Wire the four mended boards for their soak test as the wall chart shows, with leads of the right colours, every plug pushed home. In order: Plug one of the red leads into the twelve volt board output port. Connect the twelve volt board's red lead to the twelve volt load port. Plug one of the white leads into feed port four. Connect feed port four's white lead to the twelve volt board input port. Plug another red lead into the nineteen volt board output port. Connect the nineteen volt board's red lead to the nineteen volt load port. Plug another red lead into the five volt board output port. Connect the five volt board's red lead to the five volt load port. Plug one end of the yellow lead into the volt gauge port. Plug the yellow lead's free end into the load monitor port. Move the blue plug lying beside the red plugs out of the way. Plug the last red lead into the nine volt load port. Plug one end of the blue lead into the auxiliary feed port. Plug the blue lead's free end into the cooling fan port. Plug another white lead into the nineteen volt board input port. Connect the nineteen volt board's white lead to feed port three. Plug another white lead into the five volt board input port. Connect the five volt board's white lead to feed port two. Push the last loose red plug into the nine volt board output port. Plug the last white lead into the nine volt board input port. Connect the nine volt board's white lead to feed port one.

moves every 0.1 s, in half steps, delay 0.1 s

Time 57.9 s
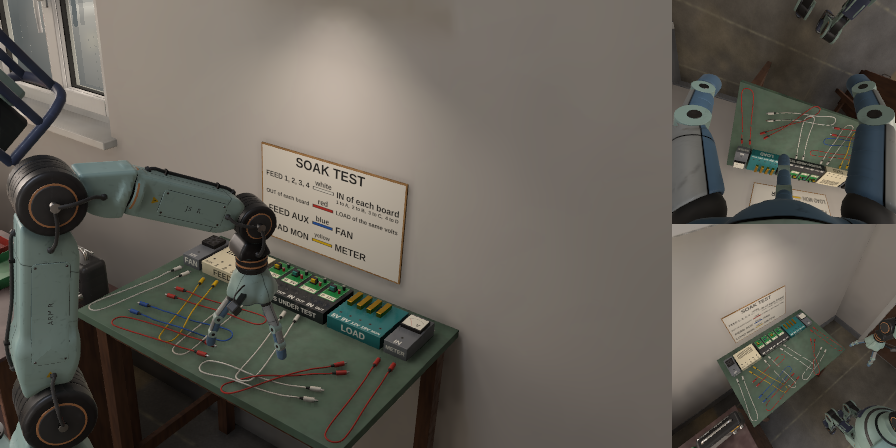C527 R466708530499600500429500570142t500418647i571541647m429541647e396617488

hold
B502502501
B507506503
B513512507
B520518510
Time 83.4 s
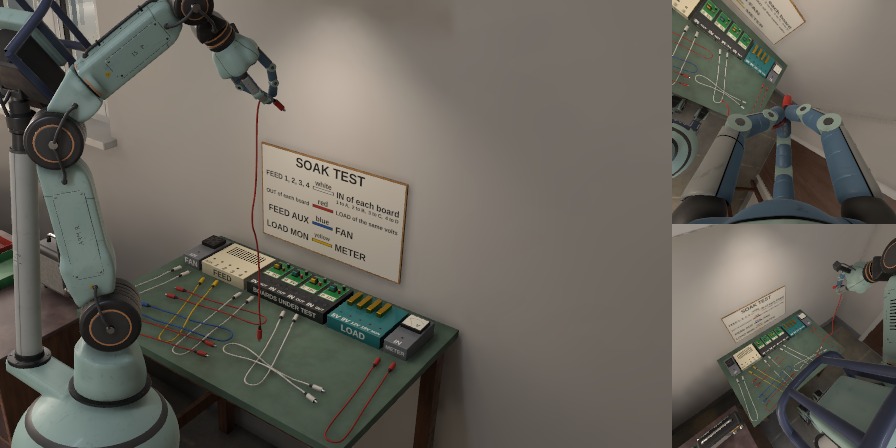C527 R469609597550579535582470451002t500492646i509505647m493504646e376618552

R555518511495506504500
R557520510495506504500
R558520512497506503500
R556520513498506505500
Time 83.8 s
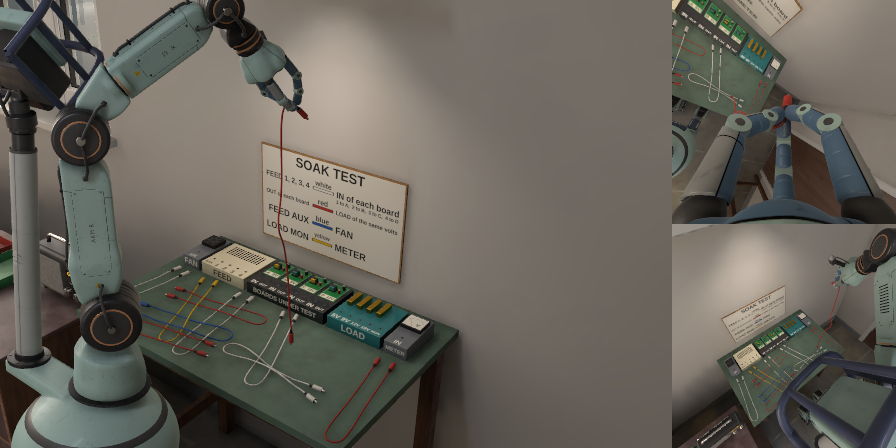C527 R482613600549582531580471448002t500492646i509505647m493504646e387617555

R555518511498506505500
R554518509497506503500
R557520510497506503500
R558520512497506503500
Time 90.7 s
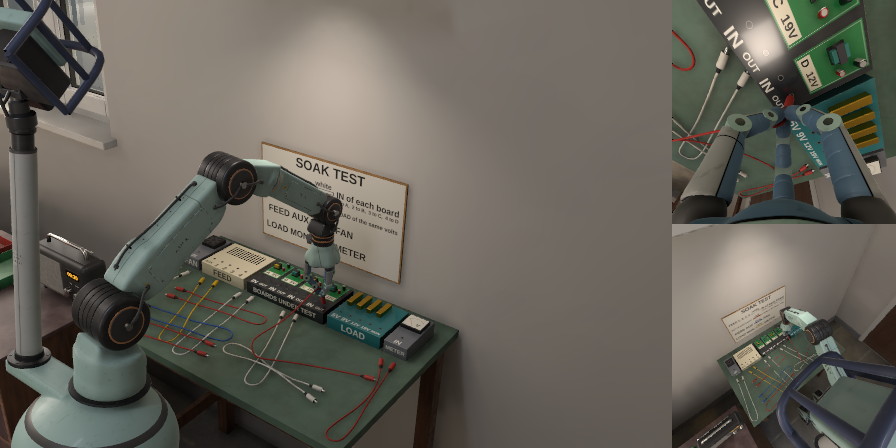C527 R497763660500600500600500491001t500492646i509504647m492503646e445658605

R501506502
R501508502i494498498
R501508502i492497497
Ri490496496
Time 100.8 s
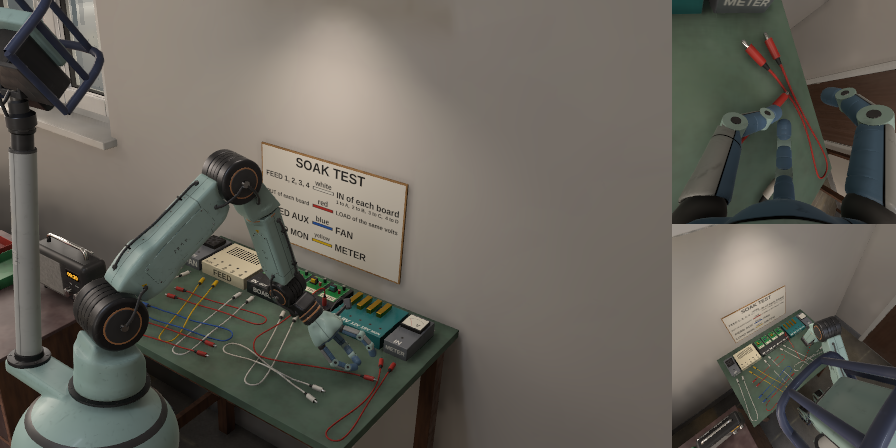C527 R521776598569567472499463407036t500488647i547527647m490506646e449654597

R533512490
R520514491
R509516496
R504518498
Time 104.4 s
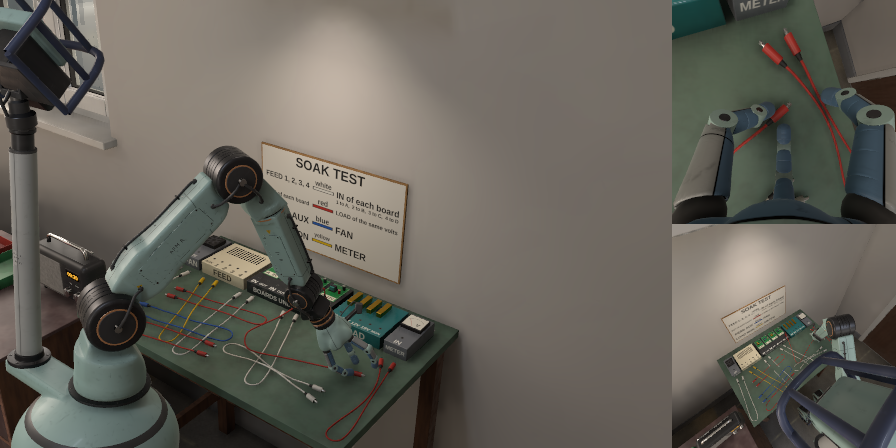C527 R520778599549587504507500400047t500480647i547527647m483509646e451647584

R502488499515494530500
R503486501511494530500
R503488501503492532500
R499490503496490532500
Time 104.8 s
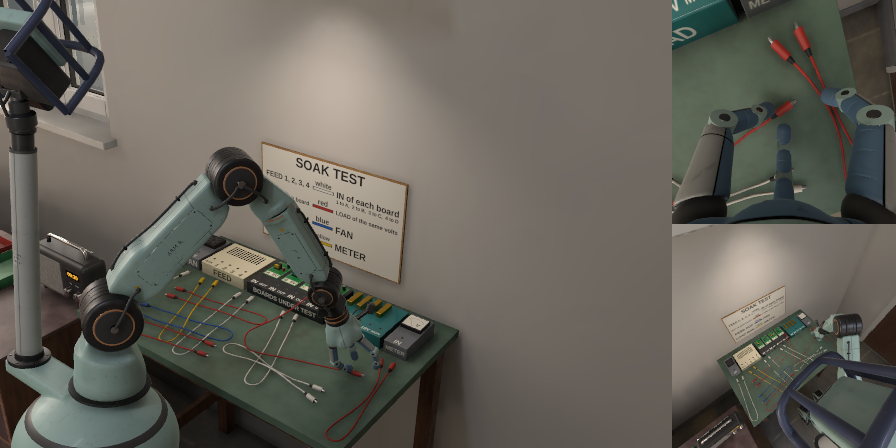C527 R519776599529595514510512401047t500480647i547527647m483509646e453645578

R497492503489490531500
R498494505483490527500
R495496509480492524500
R478496514483494516500
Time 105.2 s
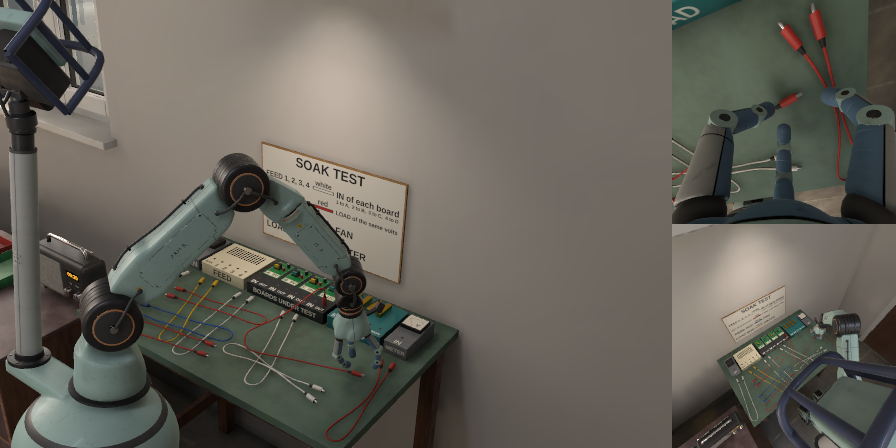C527 R518774599506600506515505401047t500480647i547527647m483509646e456648578

R466494517491496508500
R472494512
hold
hold
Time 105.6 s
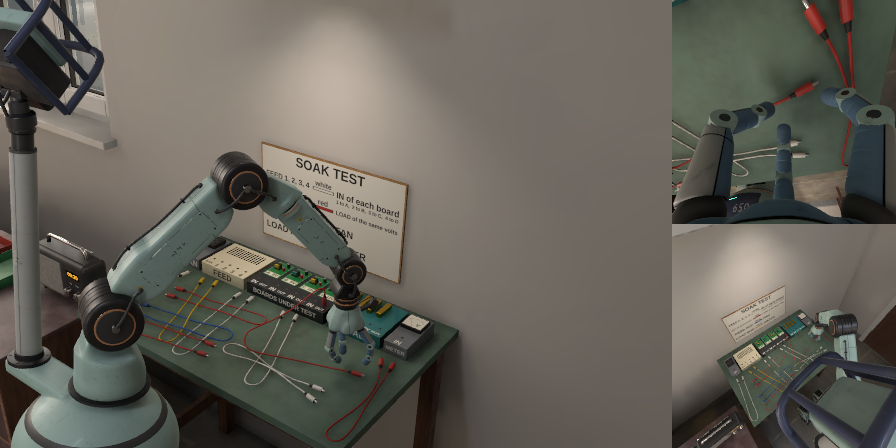C527 R512773602501600500517500401047t500480647i547527647m483509646e455649581

hold
hold
R502518504499506503500
R505536507500510504500
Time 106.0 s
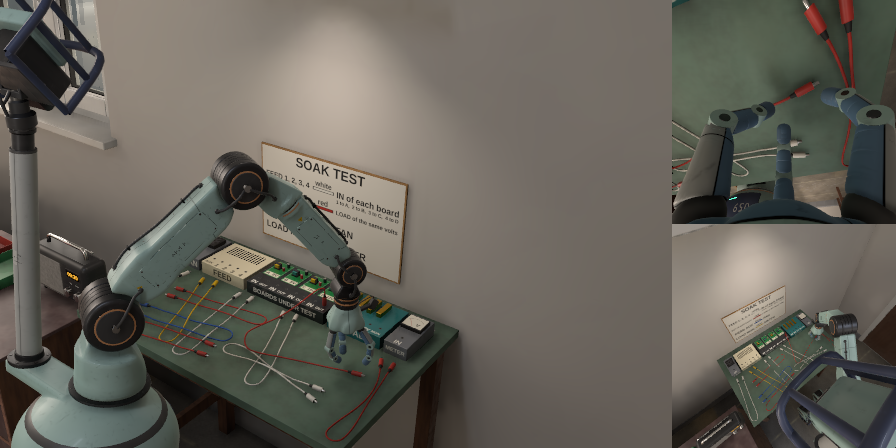C527 R513773602500600500516500401047t500480647i547527647m483509646e455649581

R504536505
R501526502
R498516501
R500510500
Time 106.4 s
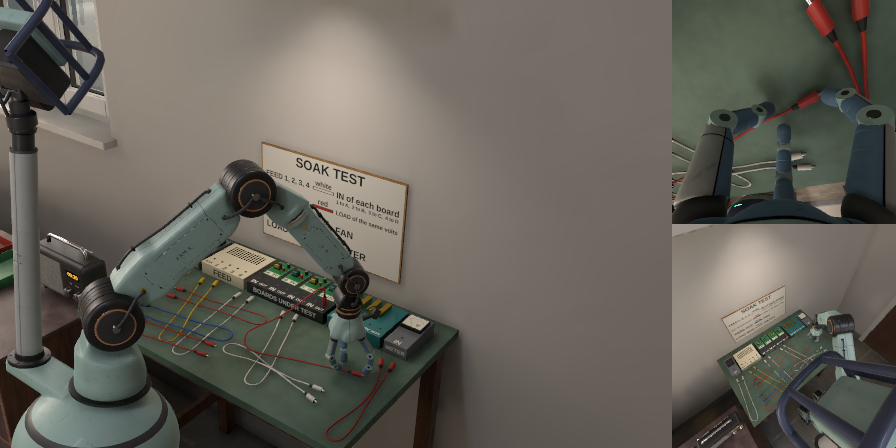C527 R513780603498600500513500401047t500480647i547527647m483509646e459654583

R502510499
R504510498
hold
Ri499500500
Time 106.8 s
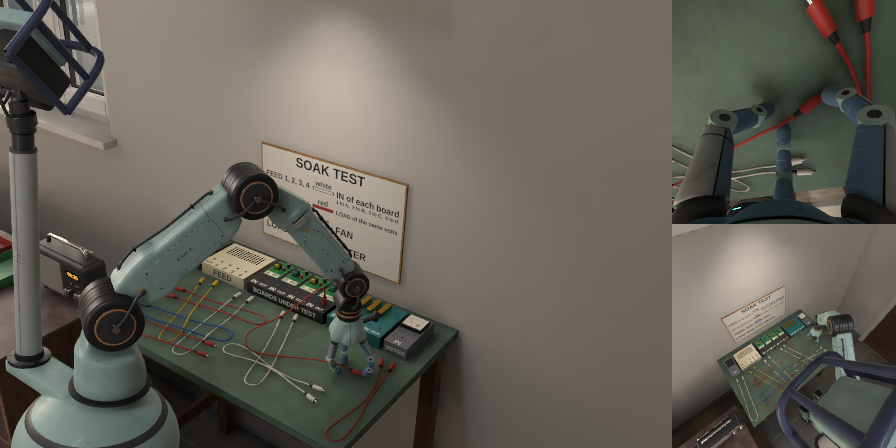C527 R514782603499600500513500401047t500480647i548527646m483509646e460655583

Ri498500501
hold
Ri497500501
Rt500510501m507496501
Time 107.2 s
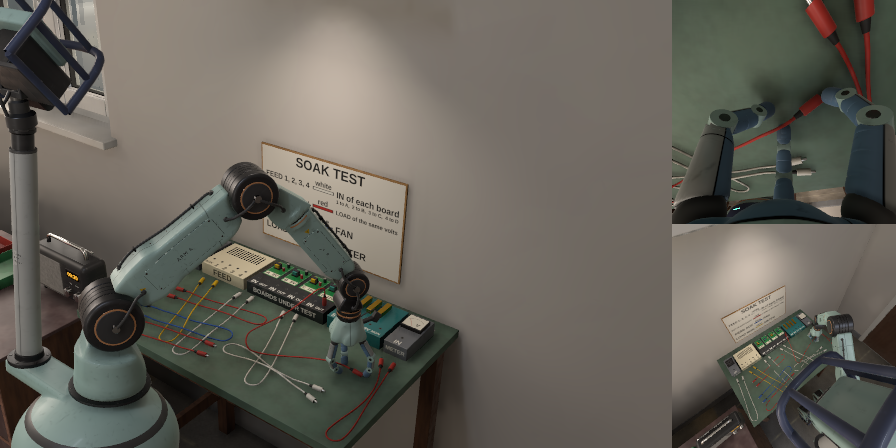C527 R514782603499600500513500401047t500480647i547528647m483509646e460655583

Rt500511500i497499500
Rt500512498i497498499m508496499
Rt500507498i498497499m507496498
Ri500498499
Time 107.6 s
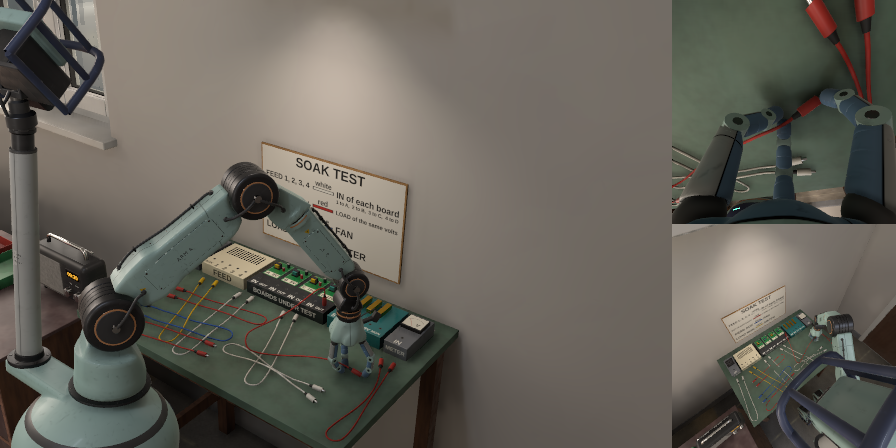C527 R514782603499600500513500401032t500492646i545527647m491505647e460655583

Ri503499500
Ri504501500
Ri503502501
Ri501502501
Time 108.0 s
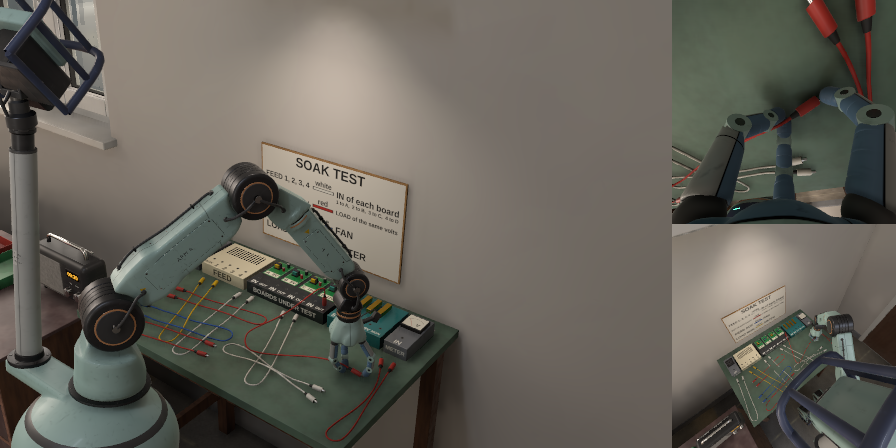C527 R514782603498600500513500401031t500493646i548526646m493504647e460655583

Ri499501500
hold
hold
R500500500501502497500
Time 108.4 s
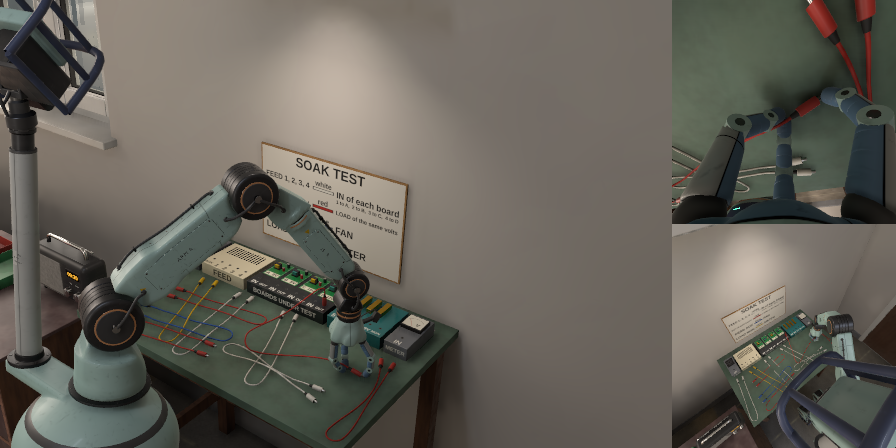C527 R514782603498600500513500401031t500493646i547527647m493504647e460655583

R497498499510502489500
R495498498519500479500
R495496498518498471500
R497496497512498467500
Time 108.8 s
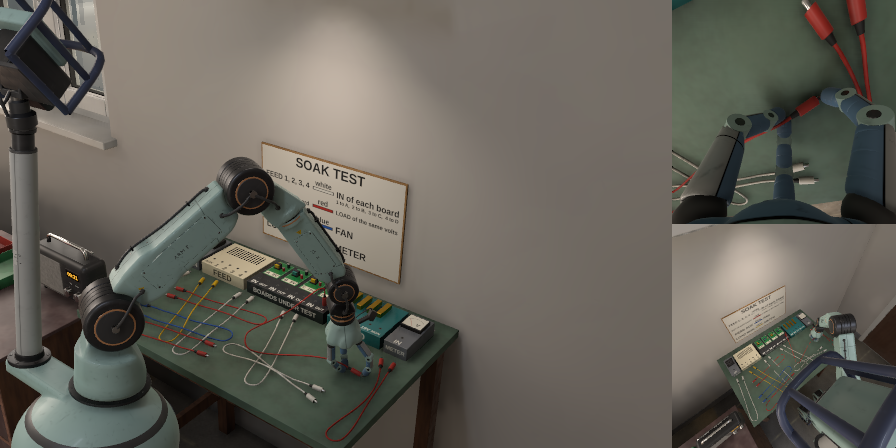C527 R513782603510599509513508401031t500493646i547527646m493505647e458652581

R495496498505498465500
R494496501498498466500
R495498504494498470500
R496498500489500474500
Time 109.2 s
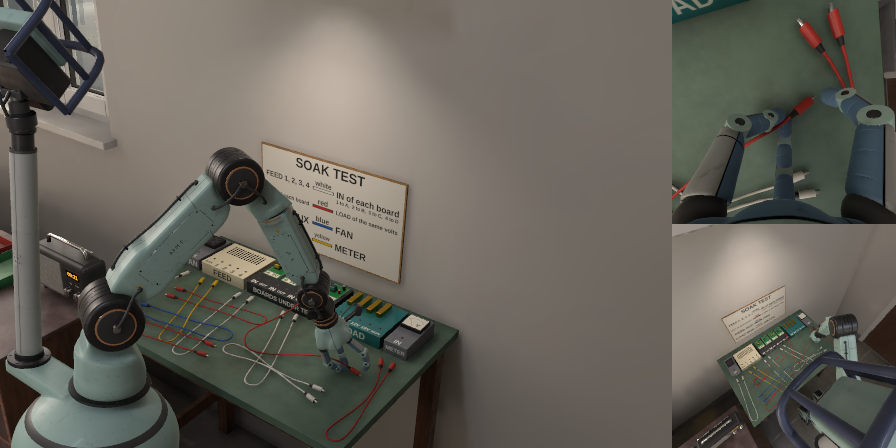C527 R513781603534593511516506402031t500493646i547527646m493505647e452647582

R496500500485502476500
R494500502483504475500
R495500504479504472500
R496500506477506473500
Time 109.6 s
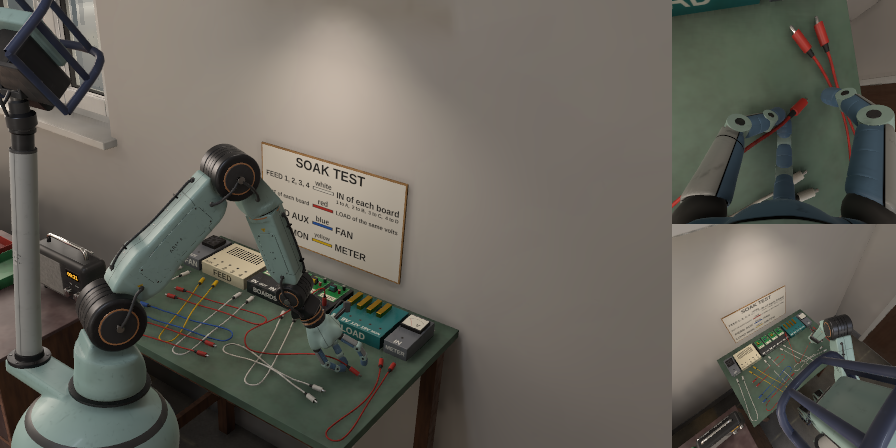C527 R513781603552586501515492401031t500493646i547527646m493505647e449647587

R495500504477508473500
R495502504476510475500
R496504506476512475500
R498504505476514475500
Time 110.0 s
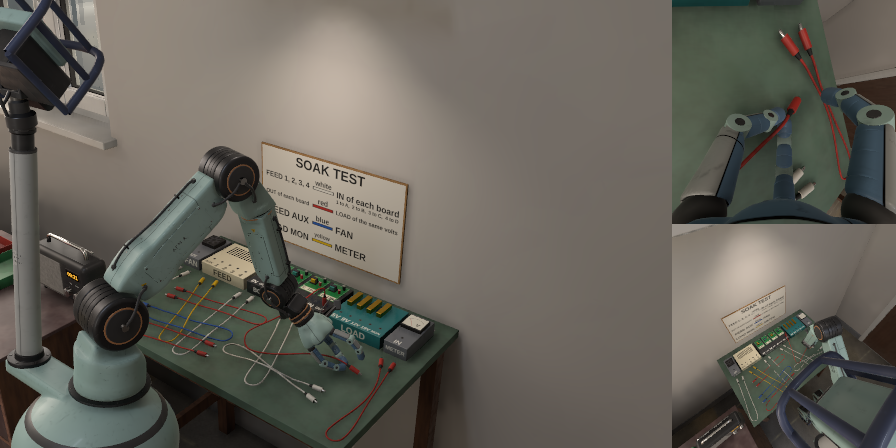C527 R512780603567573482505472404031t500493646i547527646m493505647e447652596

R498502505479514481500
R496502502487508490500
R498500501496502495500
hold
